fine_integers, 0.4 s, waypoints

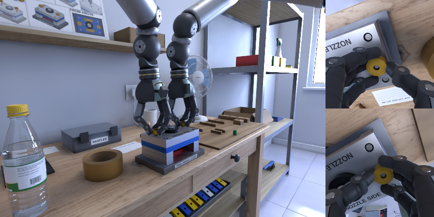R 513 -5 873, -3 -5 -100, -41 -91 6, 22, tips 0 -16 144, 23 7 143, 0 24 148, -23 7 143. L 515 124 873, -2 -7 -100, 41 91 -7, 22, tips 0 16 144, 23 -7 143, 0 -23 147, -23 -7 143. Base. Camera 116 492 1017, 69 -70 -15, -71 -70 -2
51285,-500,87268,30183,-6436,-259,2209,0,-1565,14401,2303,696,14333,0,2414,14787,-2303,702,14310,51478,12399,87276,-6635,-30596,1105,2194,0,1632,14411,2303,-702,14333,0,-2333,14747,-2303,-735,14328,0,0,0

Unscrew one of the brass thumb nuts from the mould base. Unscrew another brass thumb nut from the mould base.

50843,-747,87400,30006,7784,146,713,0,-565,14000,2303,909,14406,0,814,14287,-2303,916,14383,51010,12559,87298,7863,-30461,1255,678,0,484,14004,2303,-861,14412,0,-535,14248,-2303,-886,14441,13,-15,-6
